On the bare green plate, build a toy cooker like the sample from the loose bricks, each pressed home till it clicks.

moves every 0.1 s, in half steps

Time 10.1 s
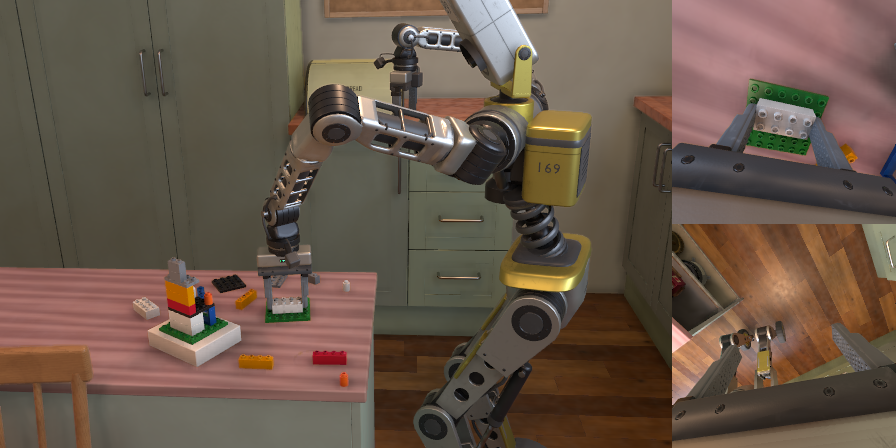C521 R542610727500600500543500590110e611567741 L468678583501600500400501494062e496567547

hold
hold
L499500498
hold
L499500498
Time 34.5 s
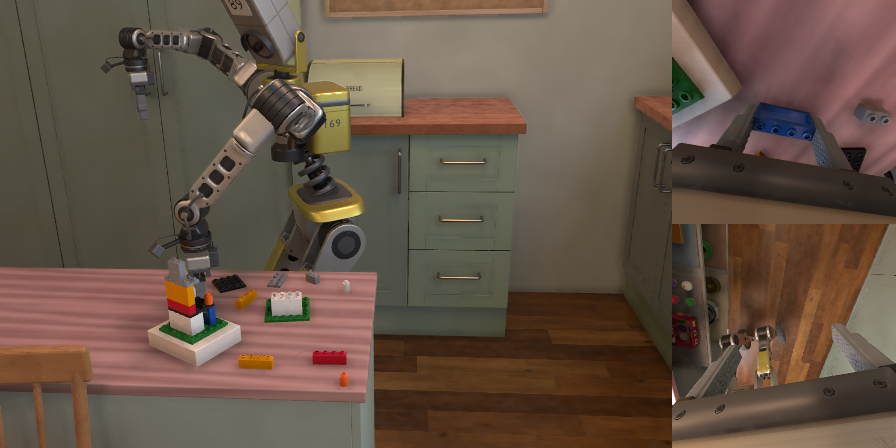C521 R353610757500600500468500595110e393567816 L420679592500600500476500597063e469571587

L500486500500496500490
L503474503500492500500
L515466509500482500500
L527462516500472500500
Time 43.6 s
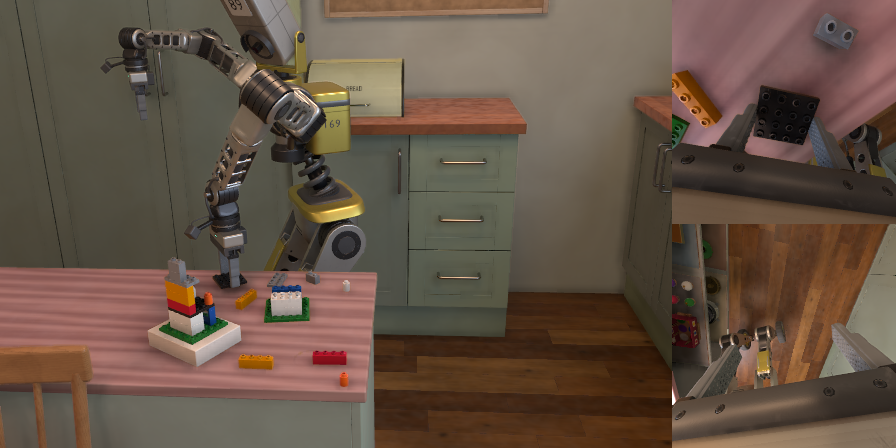C521 R352610757500600500468500595110e393567816 L432678619500600500456500590063e463567590

L550454455500516500500e565434523
L562458443500520500500e556422536
L567462436499522498500
L570466432499524498500
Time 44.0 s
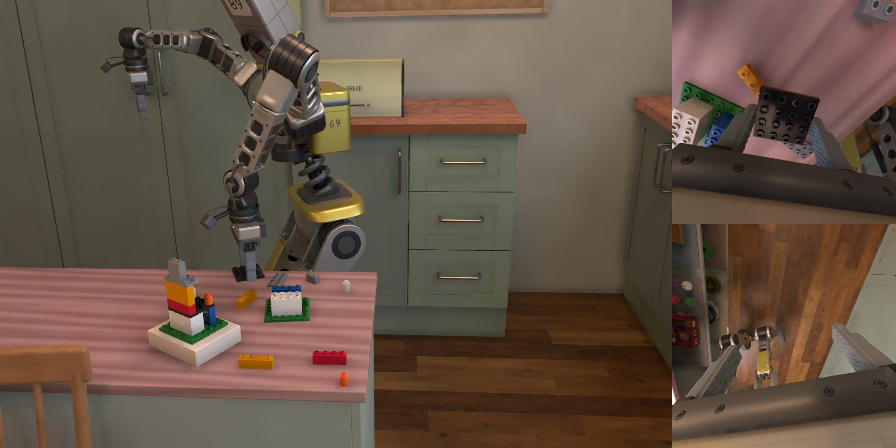C521 R353610757500600500468500595110e393567816 L446669606500600500470500596063e476551597

L572468432499526498500
L572470432499526498500
L571476434500524500500
L564498442500522500500
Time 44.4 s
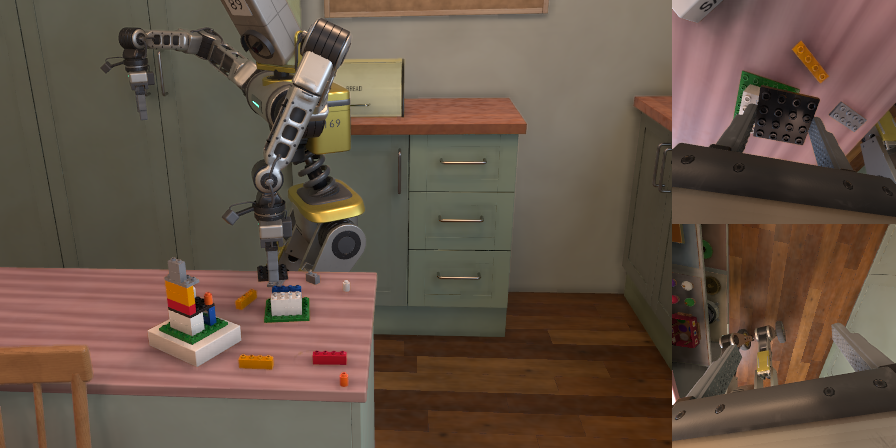C521 R353610757500600500468500595110e393567816 L461663591499600500488500599063e492545604

L553520452501518497500
L530530471501512497500
L512532488499506498500
L504520498
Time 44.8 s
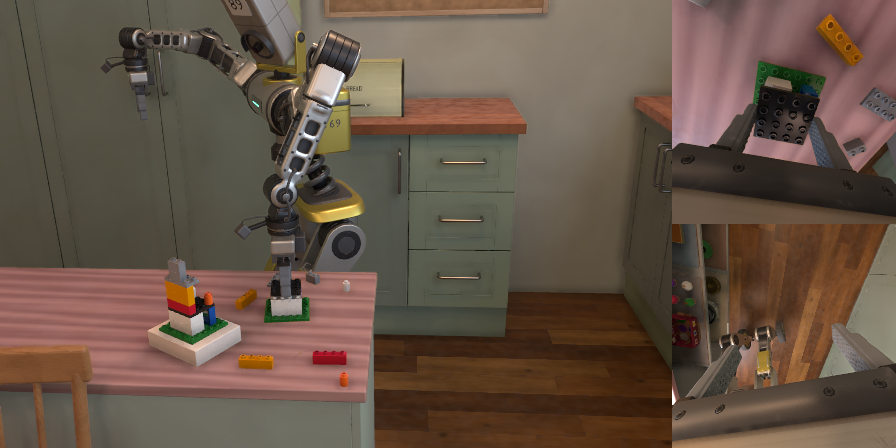C521 R353610757500600500468500595110e393567816 L467669586500600500495500600063e497550602

hold
hold
hold
L499502503
hold
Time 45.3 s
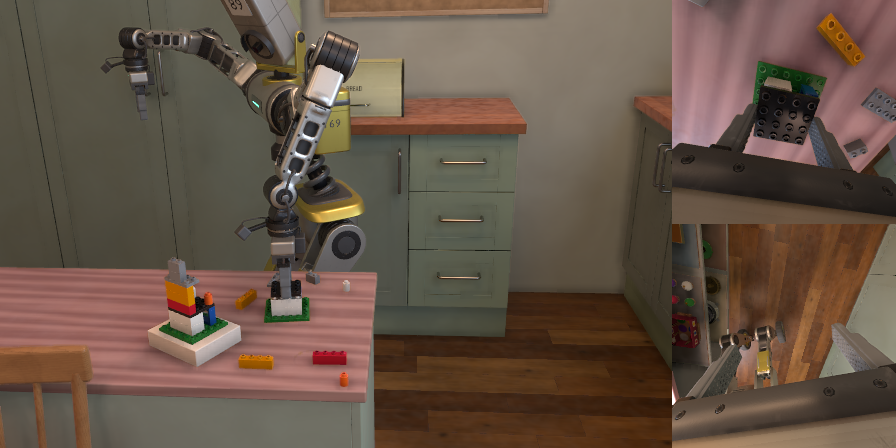C521 R353610757500600500468500595110e393567816 L467670586500600500495500600063e496550601

hold
L501500502
hold
hold
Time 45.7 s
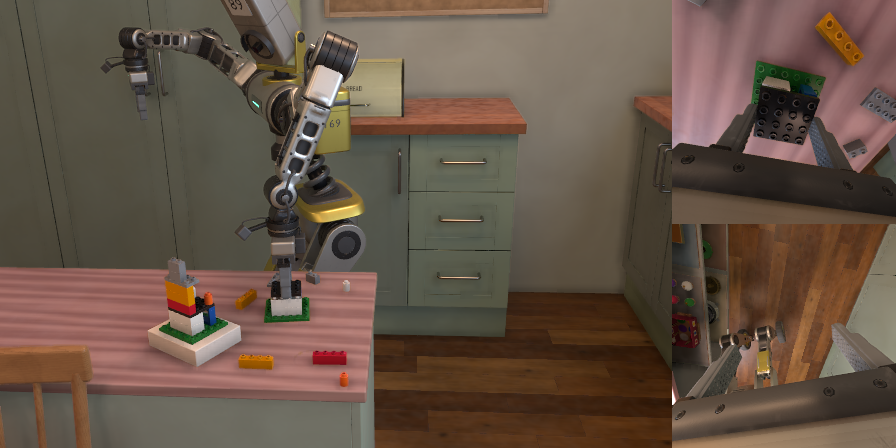C521 R353610757500600500468500595110e393567816 L467670587500600500495500600063e496550601

L500504500
L500506500
L500506500
L500506500
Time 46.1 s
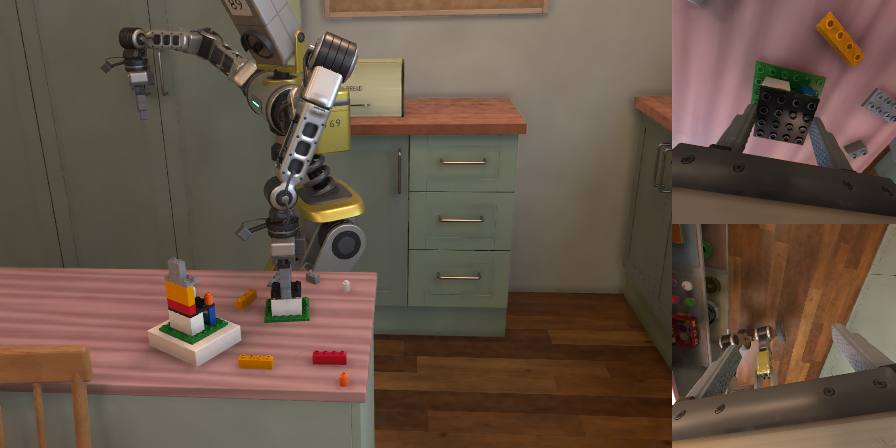C521 R353610757500600500468500595110e393567816 L467670587500600500495500600063e496551601

hold
hold
L500504500
L500502500500500500510
L500502500500500500509
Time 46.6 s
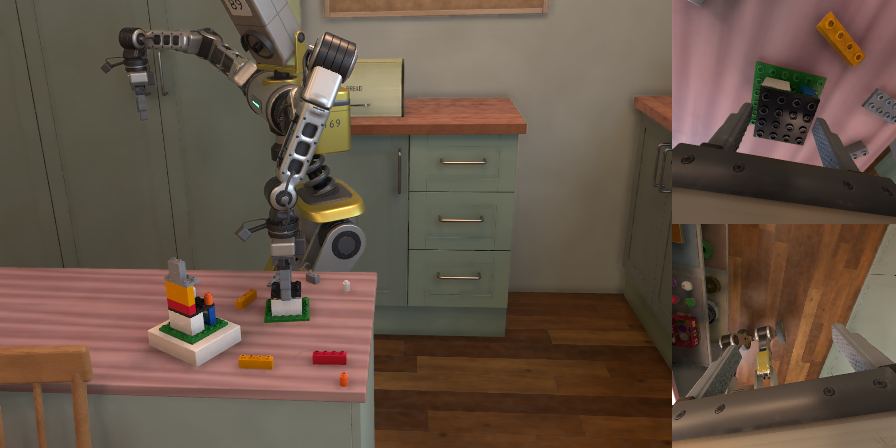C521 R353610757500600500468500595110e393567816 L467671587500600500495500600073e495551600

L500498500
L500486500
L500476500
L499482498
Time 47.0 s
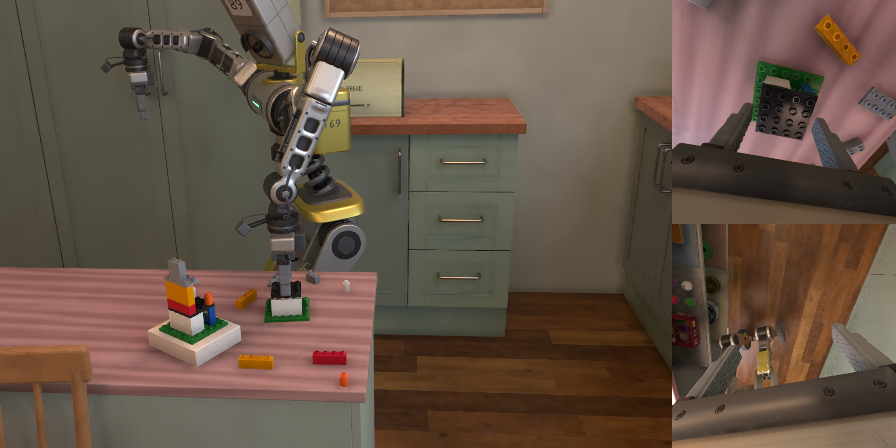C521 R353610757500600500468500595110e393567816 L467667587500600500495500600072e497549602

L500494496
hold
hold
hold
